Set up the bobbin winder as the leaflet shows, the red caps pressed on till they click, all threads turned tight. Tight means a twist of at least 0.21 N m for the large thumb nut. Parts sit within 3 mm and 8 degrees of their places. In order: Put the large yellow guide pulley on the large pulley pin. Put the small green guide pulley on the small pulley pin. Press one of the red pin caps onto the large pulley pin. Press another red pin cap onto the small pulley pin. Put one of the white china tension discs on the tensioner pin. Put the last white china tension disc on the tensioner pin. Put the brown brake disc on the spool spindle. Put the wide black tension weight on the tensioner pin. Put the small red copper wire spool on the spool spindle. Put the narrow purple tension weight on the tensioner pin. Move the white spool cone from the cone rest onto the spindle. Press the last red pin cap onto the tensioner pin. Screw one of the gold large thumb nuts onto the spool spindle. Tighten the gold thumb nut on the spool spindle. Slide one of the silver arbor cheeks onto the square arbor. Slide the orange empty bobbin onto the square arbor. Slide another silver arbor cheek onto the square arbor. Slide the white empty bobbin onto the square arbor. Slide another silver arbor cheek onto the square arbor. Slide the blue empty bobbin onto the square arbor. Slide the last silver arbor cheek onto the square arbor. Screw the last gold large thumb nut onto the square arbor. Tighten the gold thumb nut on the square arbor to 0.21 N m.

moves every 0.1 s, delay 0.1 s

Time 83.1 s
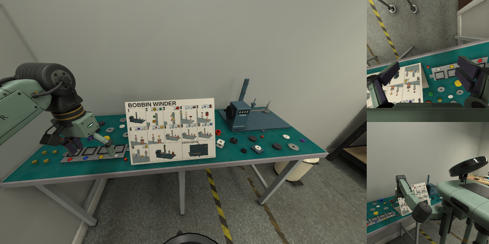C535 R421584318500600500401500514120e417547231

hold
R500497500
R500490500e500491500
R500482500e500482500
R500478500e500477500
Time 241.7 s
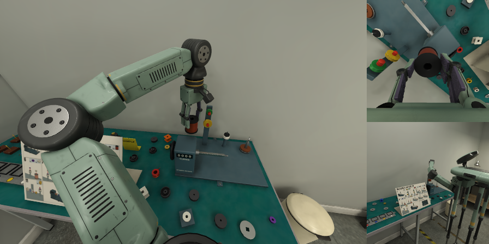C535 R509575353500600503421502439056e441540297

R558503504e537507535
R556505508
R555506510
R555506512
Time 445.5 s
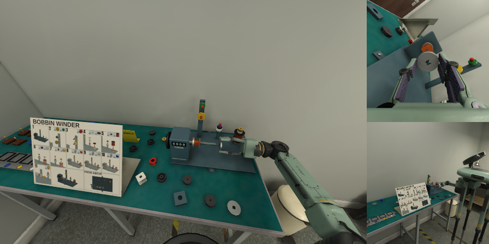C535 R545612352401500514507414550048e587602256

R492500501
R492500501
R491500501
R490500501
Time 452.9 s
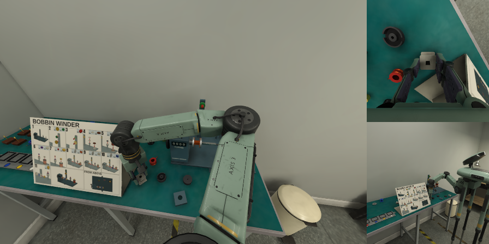C535 R448630324500600500424500435035e538558321

hold
R500500500500500500495
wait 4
R500491500
R501480500
R503465500
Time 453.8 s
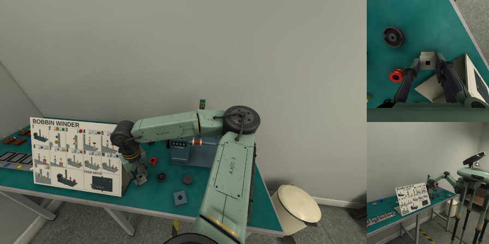C535 R448629324500600500424500435035e538558320

R507457498500501501500e509493492
R518457495499502503500e525505488
R533463493498502504500e538510480
R544472491498502505500e549510469
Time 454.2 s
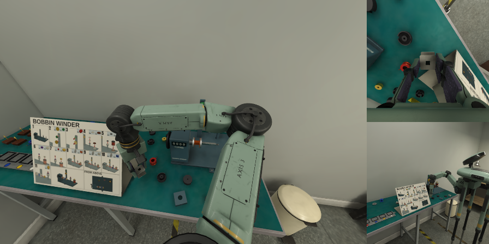C535 R454611323497600500423497437035e548556314

R550479490498503506500e553510459
R552483489497503506500e552509452
R553483489497503506500e549514449
R551483489497503506500e542520451
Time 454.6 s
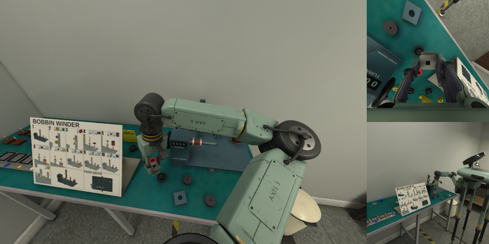C535 R474602319488599497421488440035e569561295

R551483489497503506500e538524450
R552483489498503506500e532526450
R553483489498502506500e526526451
R552483489497502506500e521524453
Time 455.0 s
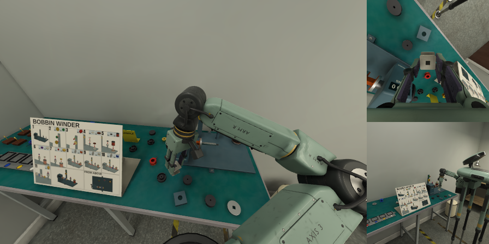C535 R493596315479598496420480443035e581569279

R552482490497503506500e516521456
R549483490497503506500e511518462
R546485490498502505500
R534489493498502504500
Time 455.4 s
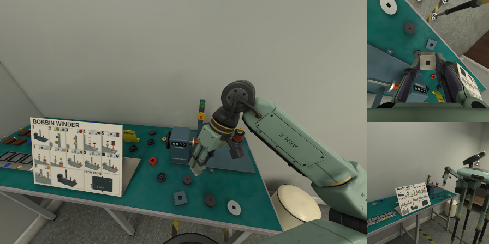C535 R516588310468595494421470447035e588580258

R523493496
R511497498499500501500
R504499499
R501500500
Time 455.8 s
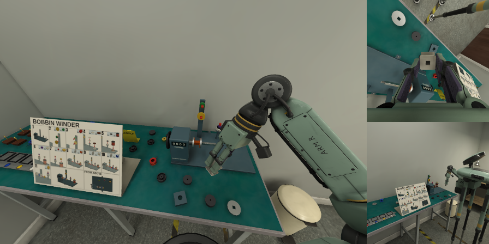C535 R524585308465594493421467448035e589582255

hold
R500500500500501500500
R500500501498503500500
R500501501496506499500e500490496
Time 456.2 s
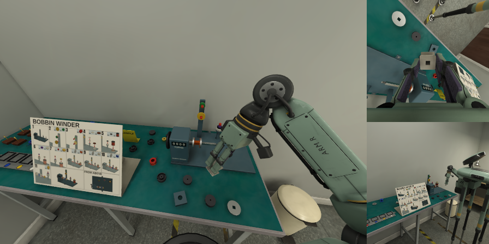C535 R524585308465594492420466450035e589582254

R500501502492509499500e500480492
R501501502490512499500e499472488
R502501502488514498500
R501502502488515498500
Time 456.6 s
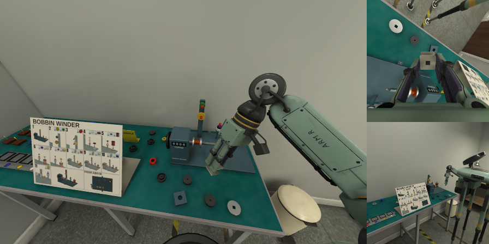C535 R525586309465593485413462468035e588573251

R501502503488516498500e497483499
R501502503488516498500
R501501503488516498500e494470493
R501501503488515499500e493468492
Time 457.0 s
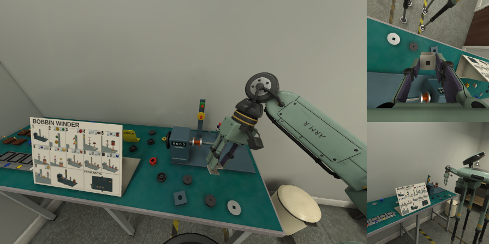C535 R525586310464590477408462496035e587564250

R501501503488515499500
R501502502488515498500
R501502503487515498500
R501501502487515498500
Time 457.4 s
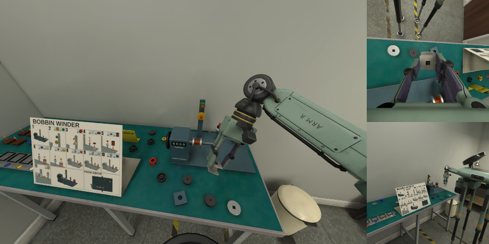C535 R525587311460587470408465519035e585557249

R501501503487515498500e495486502
R501501502488515497500e497492504
R501501502488515497500
R501502502487514497500
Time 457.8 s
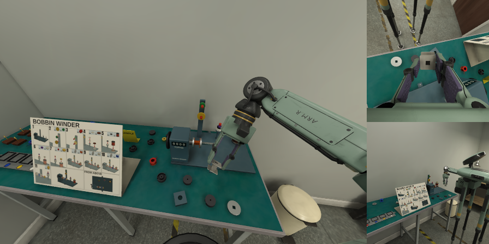C535 R526588312455581463415475547035e584553251

R501502502486514497500
R501501502486514497500
R501501502487514496500
R501501502487514496500
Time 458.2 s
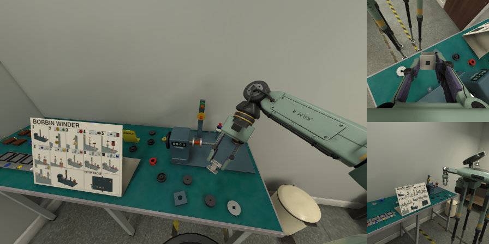C535 R526588313451576457425488565035e583551253

R500501502486514496500e499500505
R501501502486514496500e502507505
R502501502486514496500
R501501501486513496500
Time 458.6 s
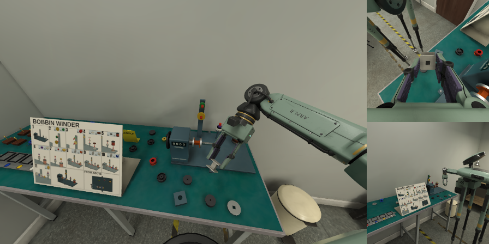C535 R527588314446569453441509581035e582550255

R501501501486513496500e498497504
R501501501486512496500
R501501501486512496500e503509504
R501501501485512495500
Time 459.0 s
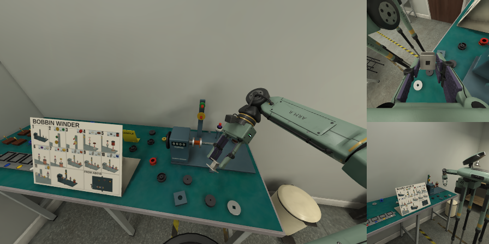C535 R527589314441563449458529586035e582550257

R501501501485512495500
R501501501485512495500e498496502
R501501501485512495500e502506502
R502501501485512495500e503508501
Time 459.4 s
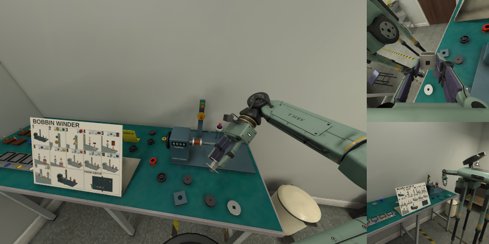C535 R528589315436556447475550583035e582551258

R501501501485512496500
R501501501485512496500e502504499
R501501501485512495500e503508499
R501501501484512495500
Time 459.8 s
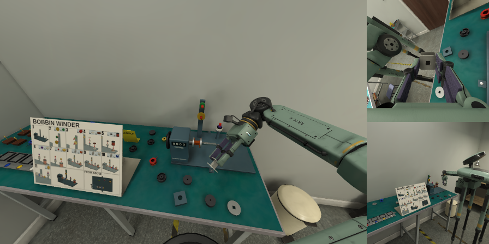C535 R528590315430549448493568573035e583553258

R501501501485511495500
R501500501485511495500e500499499
R501501501484511495500e503506498
R501501501483511495500
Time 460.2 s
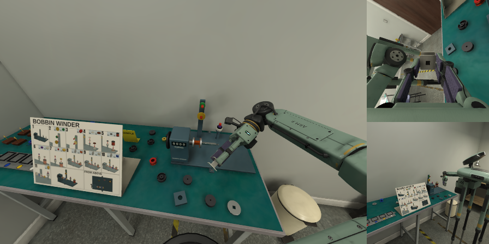C535 R528590315425542449509583555035e583554257

R501501501484510495500e501502498
R501500501484510495500e502506498
R501500501484510496500
R501501501483509496500
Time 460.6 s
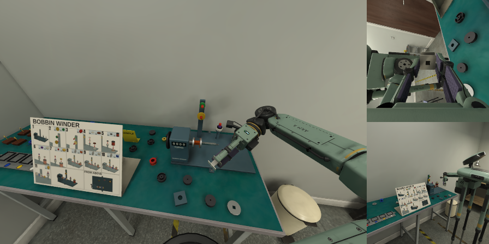C535 R529590316421536451520591535035e584555257

R500501501483508495500e502505500
R500500501482508495500
R500500501482508496500
R500500501482508496500e501503499
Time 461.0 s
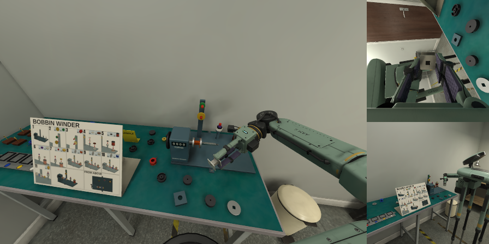C535 R529591316416528453530595505035e584555257

R500500501483507496500e503509498
R501500501482507496500
R500500501481507496500e500500500
R499500501482506496500e502506499
